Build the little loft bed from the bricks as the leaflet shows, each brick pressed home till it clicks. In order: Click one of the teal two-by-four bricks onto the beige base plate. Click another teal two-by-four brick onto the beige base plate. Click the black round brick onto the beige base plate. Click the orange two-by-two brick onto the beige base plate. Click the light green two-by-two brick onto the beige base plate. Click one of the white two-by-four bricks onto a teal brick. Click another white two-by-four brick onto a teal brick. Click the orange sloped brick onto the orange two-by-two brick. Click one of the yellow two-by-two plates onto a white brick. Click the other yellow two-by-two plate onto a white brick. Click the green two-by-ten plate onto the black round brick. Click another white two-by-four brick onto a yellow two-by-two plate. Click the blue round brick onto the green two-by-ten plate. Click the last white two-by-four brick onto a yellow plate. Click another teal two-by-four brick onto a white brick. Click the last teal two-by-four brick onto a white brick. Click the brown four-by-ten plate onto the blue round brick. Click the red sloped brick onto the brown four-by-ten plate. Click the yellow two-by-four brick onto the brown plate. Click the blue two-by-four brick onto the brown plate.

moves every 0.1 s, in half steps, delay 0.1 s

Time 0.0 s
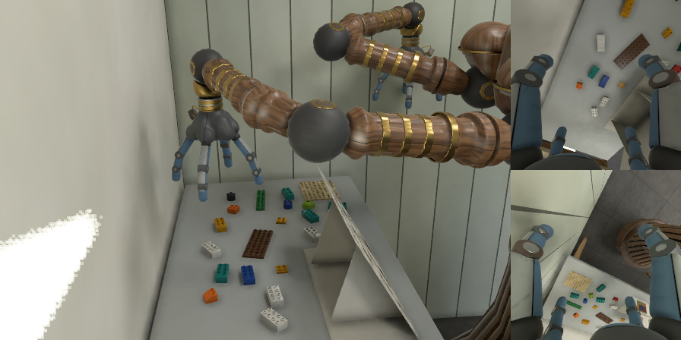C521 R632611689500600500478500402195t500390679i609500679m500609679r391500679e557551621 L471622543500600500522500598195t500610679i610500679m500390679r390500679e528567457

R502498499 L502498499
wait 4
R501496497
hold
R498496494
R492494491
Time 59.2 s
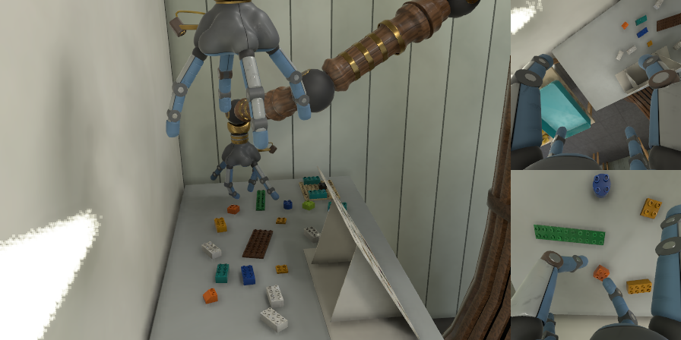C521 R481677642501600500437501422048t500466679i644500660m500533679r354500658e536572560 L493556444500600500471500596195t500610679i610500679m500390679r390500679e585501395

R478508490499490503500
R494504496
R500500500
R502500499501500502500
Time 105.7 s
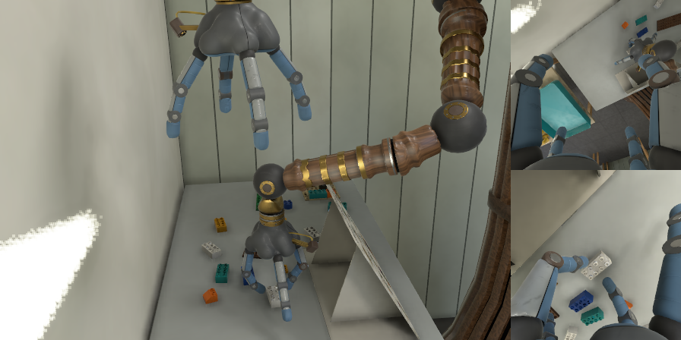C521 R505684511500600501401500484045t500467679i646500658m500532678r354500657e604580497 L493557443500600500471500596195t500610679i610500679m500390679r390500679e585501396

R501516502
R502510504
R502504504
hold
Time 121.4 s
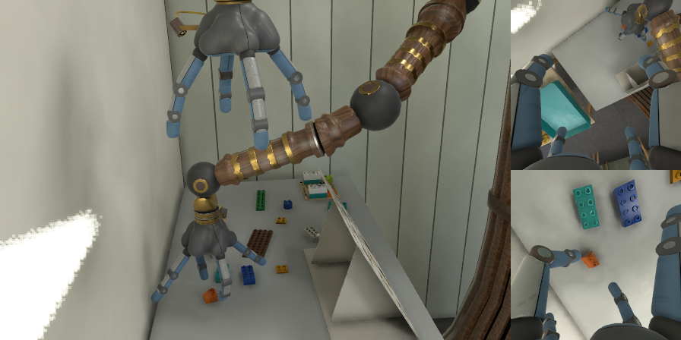C521 R467681511500600500550500414082t500450679i644500660m500551679r354500657e565571513 L493557443500600500471500596195t500610679i610500679m500390679r390500679e585501395

R503524501500502500500
R503522501
R502516504
R502510504
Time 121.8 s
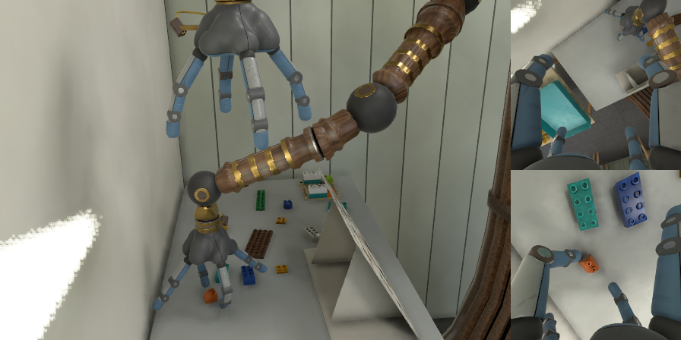C521 R467687511500600500550500413082t500450679i644500660m500551679r354500657e564573516 L493557443500600500471500596195t500610679i610500679m500390679r390500679e585501395

hold
hold
R503498501
hold
hold
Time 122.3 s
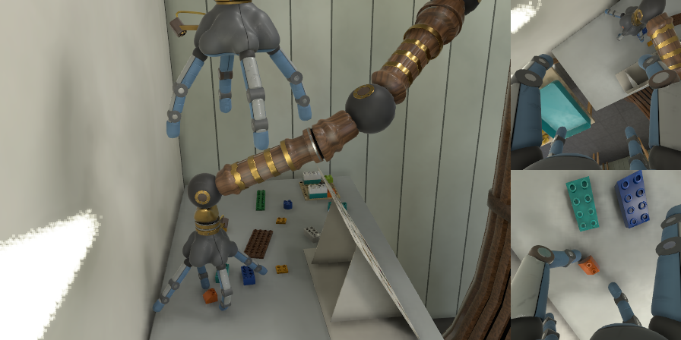C521 R467688511500600500550500413082t500450679i644500660m500551679r354500657e563574517 L493557443500600500471500596195t500610679i610500679m500390679r390500679e585501395

hold
Rt500506500m500495500
R503500503
Rt500506500m500495500
R502498504t500506500m500495500
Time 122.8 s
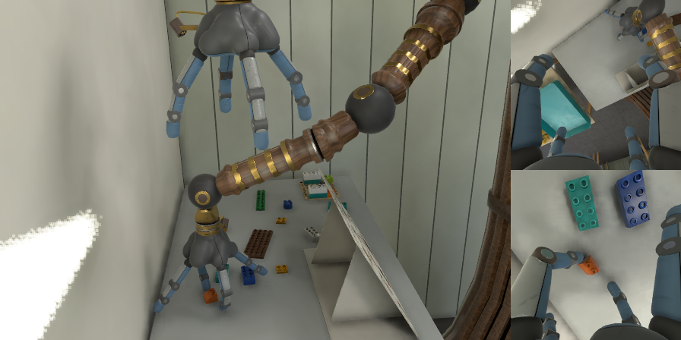C521 R467688511500600500550500413072t500455679i644500660m500547679r354500657e563574517 L493557443500600500471500596195t500610679i610500679m500390679r390500679e585501395

Rt500506500m500495500
Rt500506500m500495500
Rt500506500m500495500
Rt500506500m500495500
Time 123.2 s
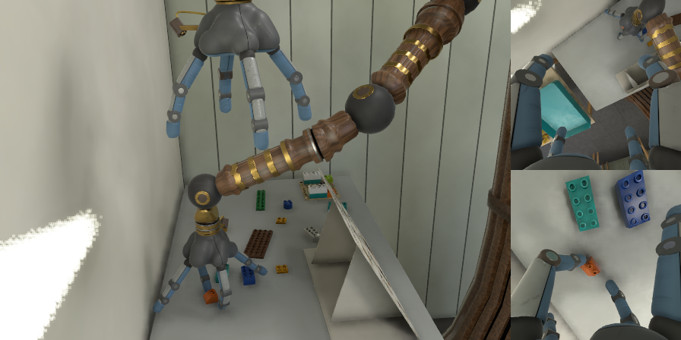C521 R467688511500600500550500413059t500462679i644500660m500541679r354500657e563574517 L493557443500600500471500596195t500610679i610500679m500390679r390500679e585501395

Rt500506500m500495500
Rt500506500m500495500
Rt500506500m500495500
Rt500506500m500495500
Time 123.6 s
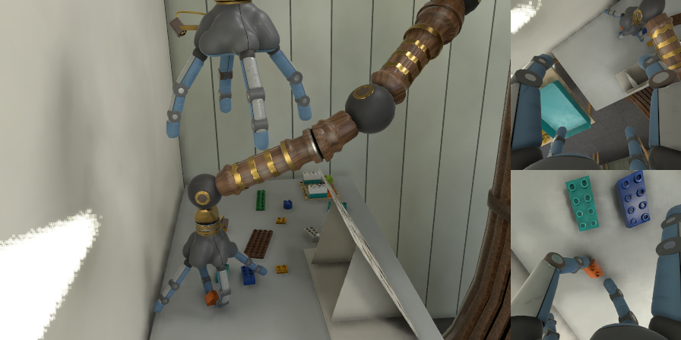C521 R467688511500600500550500413045t500470679i644500660m500535679r354500657e563574517 L493557443500600500471500596195t500610679i610500679m500390679r390500679e585501395

Rt500506500m500495500
Rt500506500m500495500
Rt500506500m500495500
Rt500506500m500495500
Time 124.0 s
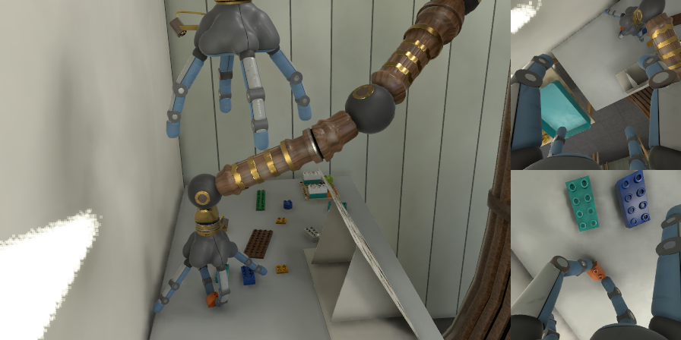C521 R467688511500600500550500413032t500478679i644500660m500529679r354500657e563574517 L493557443500600500471500596195t500610679i610500679m500390679r390500679e585501395

Rt500502499m500499499
Rt500508495i501500499m500488494r502500502
Rt500516490i497500502m500476487r505500505
Rt500521487i493500506m500469482r509500508
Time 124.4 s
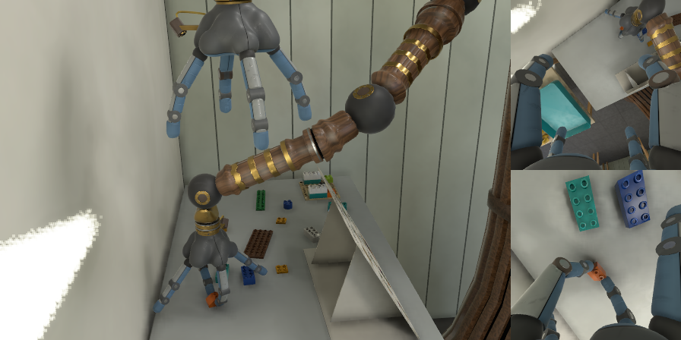C521 R467688511500600500550500413027t500481679i643500660m500528679r355500658e563574517 L493557443500600500471500596195t500610679i610500679m500390679r390500679e585501395

R503490503t500519488i492500506r509500507
R503482503i494500504r508500506
R503476501i495500503r508500506
R503472501i493500505m498470482r508500505
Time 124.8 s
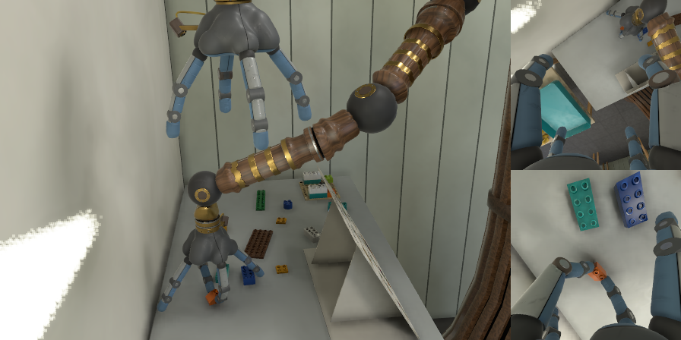C521 R467686511500600500550500413026t500482678i632500668m501527678r365500667e564573516 L493557443500600500471500596195t500610679i610500679m500390679r390500679e585501395

R503474501i492500505r507500505
R502482504
R502490504i499500501r504500502
Ri498500501r499500499
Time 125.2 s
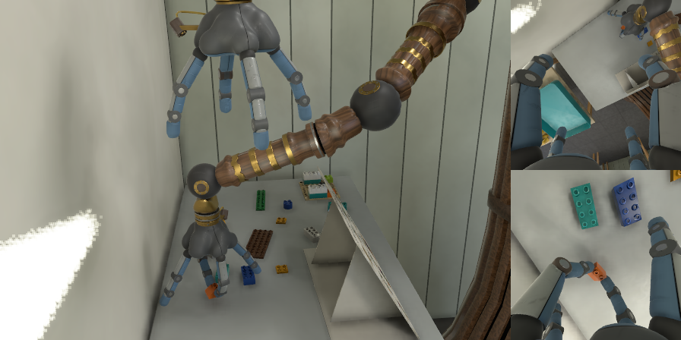C521 R467681511500600500550500413026t500482678i624500674m500527678r372500672e565571513 L493557443500600500471500596195t500610679i610500679m500390679r390500679e585501395

Rt500518489i499500500r498500499
Ri503500498r502500501
Rr503500502
Rr501500500
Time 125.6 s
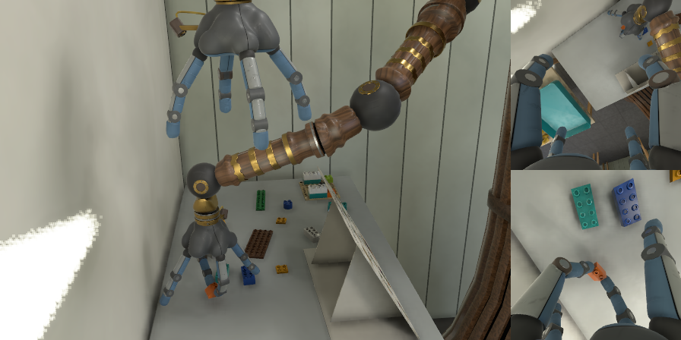C521 R467681511500600500550500413026t500482678i622500675m500527678r374500673e565571513 L493557443500600500471500596195t500610679i610500679m500390679r390500679e585501395

Rr501500500
R503496501
R503494503r504500502
R503492505r505500502
